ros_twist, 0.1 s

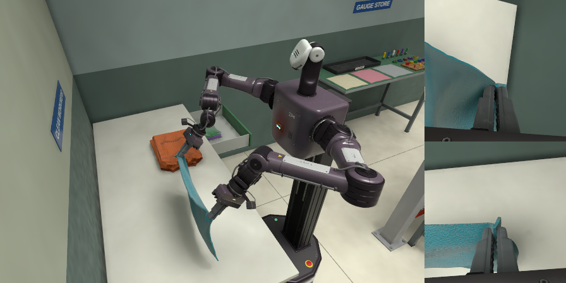R 582 -163 1146, 68 -1 -73, -1 -100 0, 4. L 586 221 1149, 68 -1 -73, 73 0 68, 3. Base. Camera 796 776 1921, -30 -74 -60, -92 39 -3

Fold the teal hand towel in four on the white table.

right_twist: {linear: {x: 0.000, y: 0.000, z: 0.000}, angular: {x: 0.00, y: 0.00, z: 0.00}}
right_gripper: {position: 0.002}
left_twist: {linear: {x: 0.000, y: 0.000, z: 0.000}, angular: {x: 0.00, y: 0.00, z: 0.00}}
left_gripper: {position: 0.002}
cmd_vel: {linear: {x: 0.000, y: 0.000}, angular: {z: 0.00}}
